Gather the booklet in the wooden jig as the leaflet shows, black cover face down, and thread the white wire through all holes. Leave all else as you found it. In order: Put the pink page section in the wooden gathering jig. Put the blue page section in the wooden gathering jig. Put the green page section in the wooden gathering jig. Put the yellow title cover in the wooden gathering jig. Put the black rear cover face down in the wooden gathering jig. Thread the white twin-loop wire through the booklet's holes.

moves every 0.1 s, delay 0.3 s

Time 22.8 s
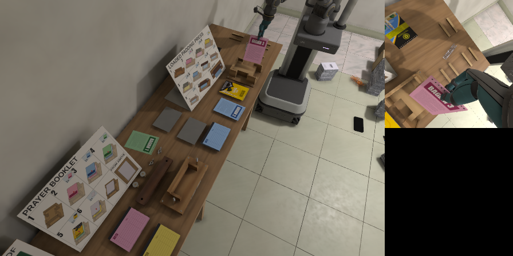C555 R599728568470571436527571566000t513534605i518544606m503545605e678669614

B538556442
B539557441
B540559439
B541561438
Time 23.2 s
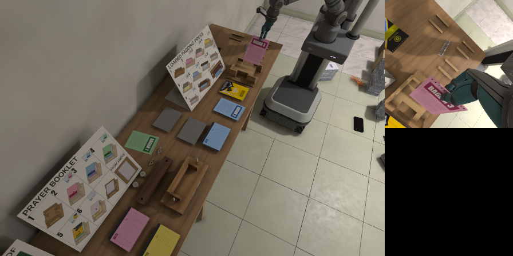C555 R601728565460571442537571560000t513534605i518544606m503545605e686669598

B542562437
B542562436
B543563435
B544564434
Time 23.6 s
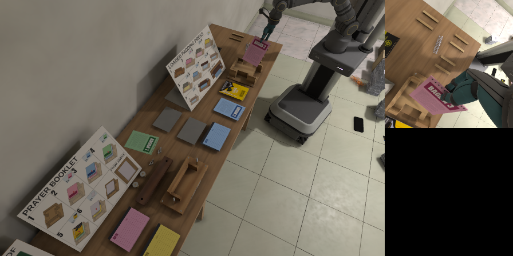C555 R602728561450571450547571553000t513534605i518544606m503545605e692669579

B544564434
B544564434
B544564433
B544565433
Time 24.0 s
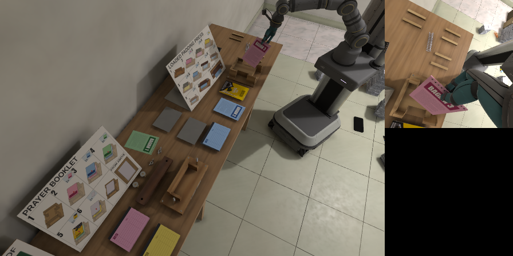C555 R603728558443571459555571544000t513534605i518544606m503545605e695669558

B544565434
B544564434
B544563434
B543563435
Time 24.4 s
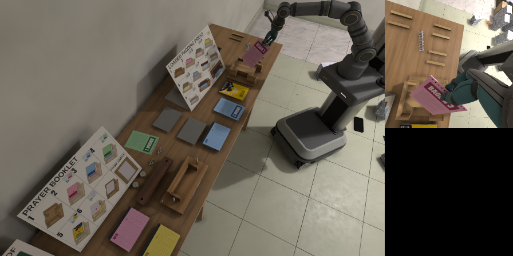C555 R603728553435571472564571531000t513534605i518544606m503545605e693669536

B542563436
B542562437
B541560438
B540558440
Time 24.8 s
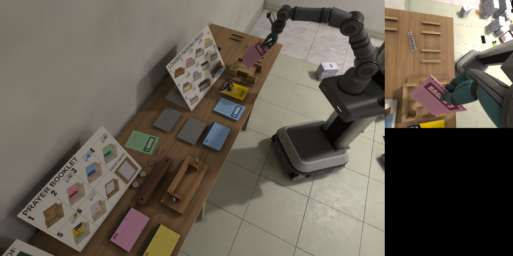C555 R602728550431571484568571520000t513534605i518544606m503545605e687669515

B539557441
B537556443
B536554444
B535552446
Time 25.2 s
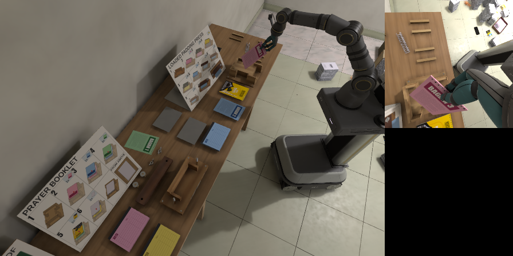C555 R600728546429571498571571506000t513534605i518544606m503545605e677669496

B534551449
B532549451
B530546453
B528543456
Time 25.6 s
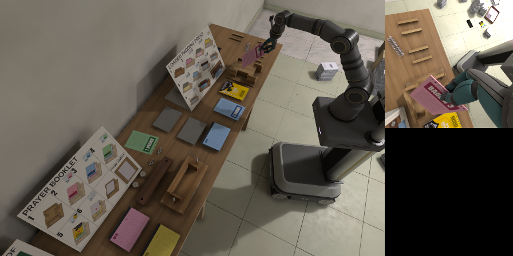C555 R598728543430571510571571494000t513534605i518544606m503545605e666669481

B527541459
B525539461
B523536463
B521533467
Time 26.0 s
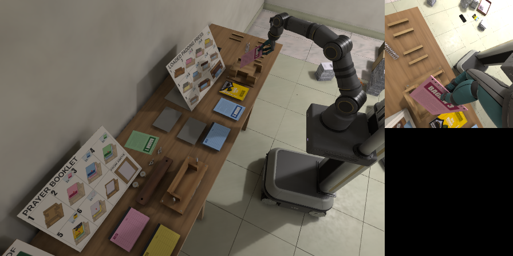C555 R596728540432571519569571484000t513534605i518544606m503545605e655669470

B519530470
B517527473
Rt501512495m500497499 B515524476
B513520479
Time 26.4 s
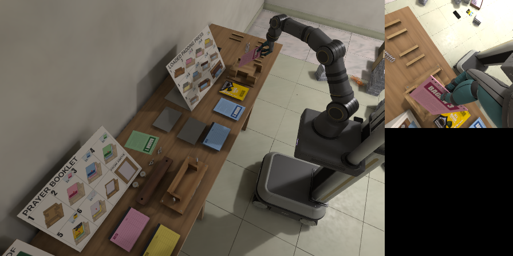C555 R595728539434571526567571477000t513534605i518544606m503545605e645669462

B511517482
B509514485
B507511489
B505508493
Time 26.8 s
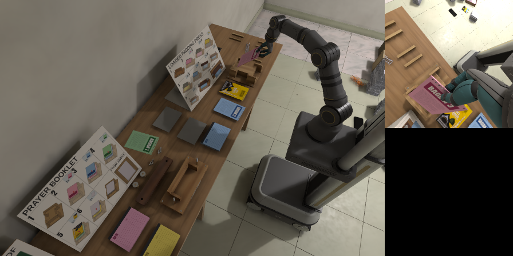C555 R593728538436571531565571473000t513534604i518544606m503545605e638669458

B503505496
hold
hold
hold
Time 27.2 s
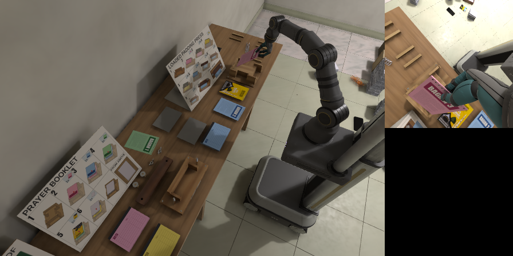C555 R593728538437571532565571471000t513534604i518544606m503545605e635669456

R494506502497503500500
R489512505495505501500
R487516506494506501500
R490515505496505501500
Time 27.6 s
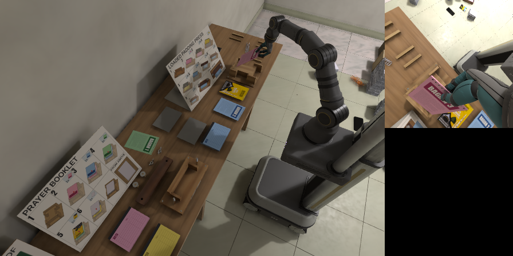C555 R593728538437571532564571471000t513534604i518544606m503545605e634669456

R494513503
R496512502499501500500
R497511501
R497510501
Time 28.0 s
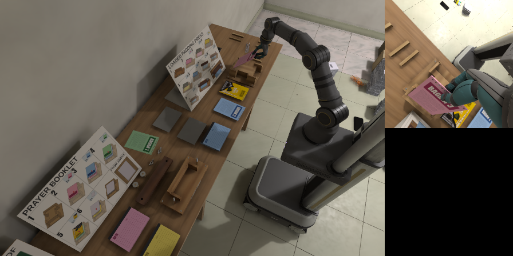C555 R589733540439573532562569462000t513534604i518544606m503545605e631674461

R498507501
hold
R500500500
hold
